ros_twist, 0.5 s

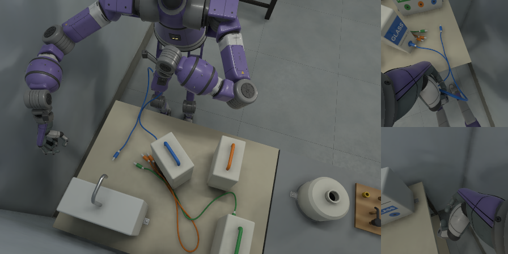R 621 -342 881, 16 59 -79, 69 -64 -34, 12, tips 17 28 106, 17 66 108, 6 44 74, -10 40 66. L 279 -37 977, -68 -28 -68, -71 6 70, 0, tips 17 -41 107, 19 -50 108, 7 -45 63, -10 -43 55. Base. Camera 864 159 1840, -41 -2 -91, -16 99 5

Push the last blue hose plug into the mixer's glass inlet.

right_twist: {linear: {x: 0.000, y: 0.000, z: 0.000}, angular: {x: 0.00, y: 0.00, z: 0.00}}
right_gripper: {position: 0.012}
right_thumb: {thumb_x: 0.000, thumb_y: 0.000, thumb_z: 0.000}
right_index: {index_x: 0.000, index_y: 0.000, index_z: 0.000}
right_middle: {middle_x: 0.000, middle_y: 0.000, middle_z: 0.000}
right_ring: {ring_x: 0.000, ring_y: 0.000, ring_z: 0.000}
left_twist: {linear: {x: -0.001, y: 0.113, z: -0.137}, angular: {x: 0.17, y: 0.18, z: -0.01}}
left_gripper: {position: 0.000}
left_thumb: {thumb_x: 0.000, thumb_y: 0.000, thumb_z: 0.000}
left_index: {index_x: 0.000, index_y: 0.000, index_z: 0.000}
left_middle: {middle_x: 0.000, middle_y: 0.000, middle_z: 0.000}
left_ring: {ring_x: 0.000, ring_y: 0.000, ring_z: 0.000}
cmd_vel: {linear: {x: 0.000, y: 0.000}, angular: {z: 0.000}}
